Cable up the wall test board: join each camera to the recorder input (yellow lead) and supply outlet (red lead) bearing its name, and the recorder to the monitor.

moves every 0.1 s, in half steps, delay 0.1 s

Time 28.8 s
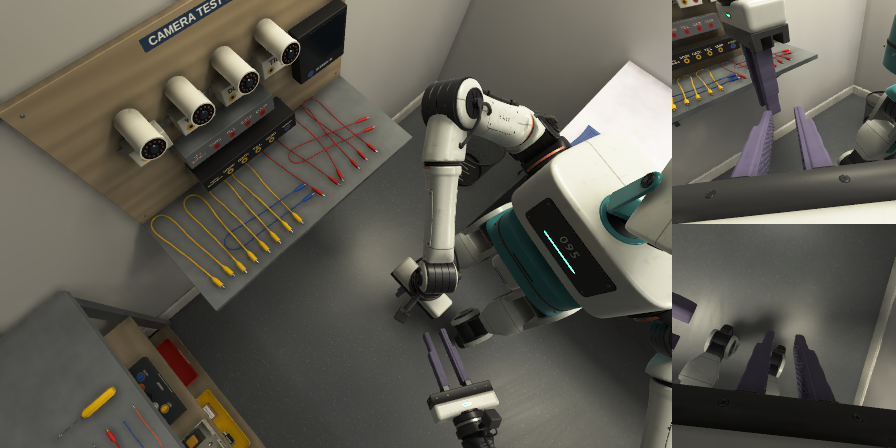C570 R555729283500600500435500576026e557626350 L567716263480534592598500522028e654693185

B509500500
B519500499
B528500500
B537500500
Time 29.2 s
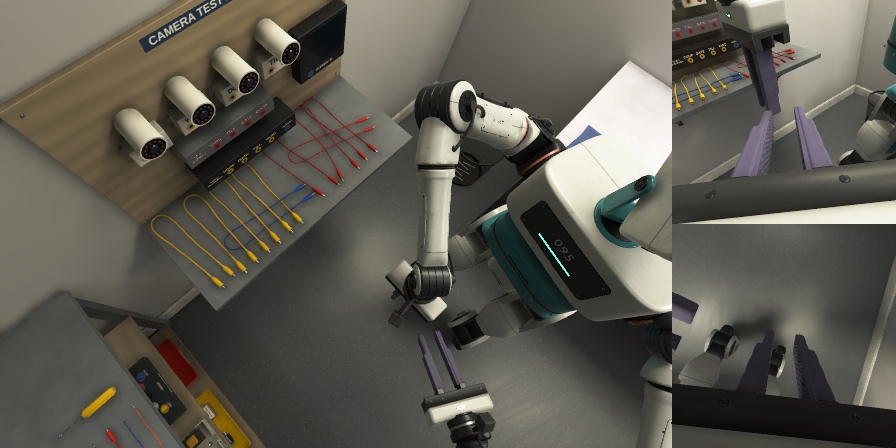C570 R551729282500600500435500576026e553626348 L564715262480534592598500522028e650693183

B545500500
B552500500
B558500500
B562500500
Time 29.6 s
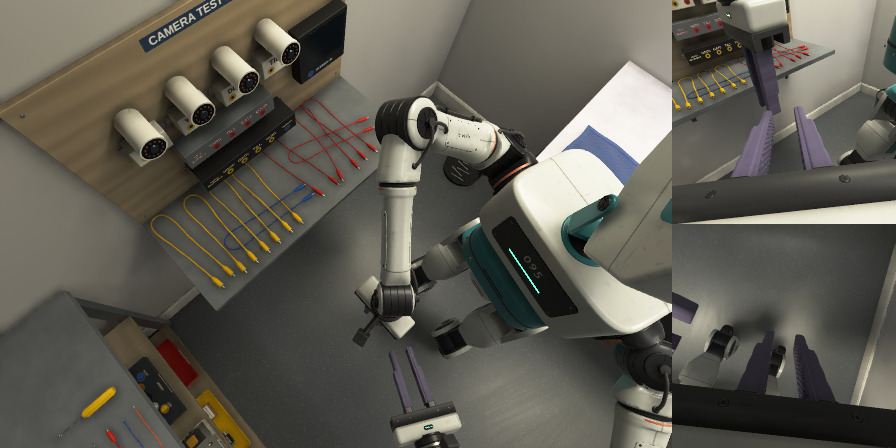C570 R531729272500600500435500576026e536626340 L544715252480534592598500522028e633693175

B566500500
B568500500
B569500500
B568500500
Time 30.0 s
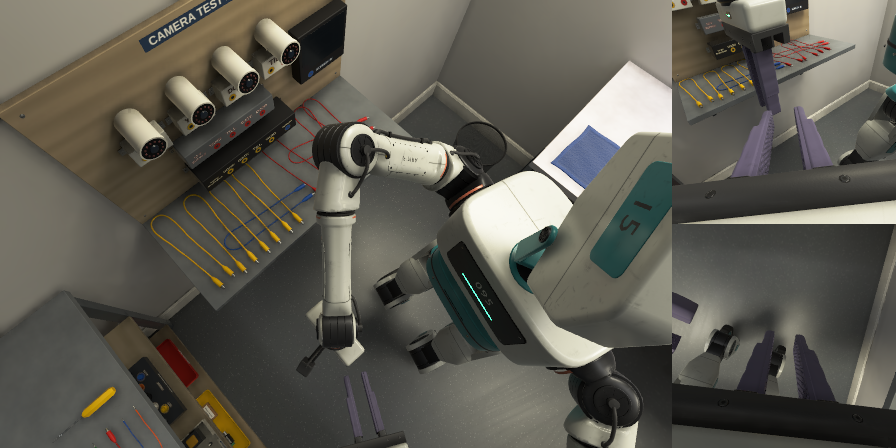C570 R505729259500600500435500576026e511626327 L517716239480534592598500522028e608693162

L500500500 B566500500
B563500500
B558500500
B553500500
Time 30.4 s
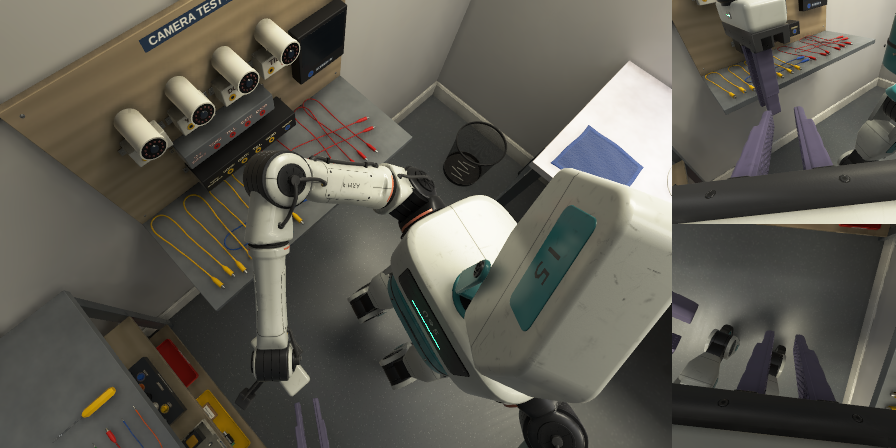C570 R480729246500600500435500576026e485626314 L492716226480534592598500521028e582693149

B546500500
B539500500
B530500500
B521500500
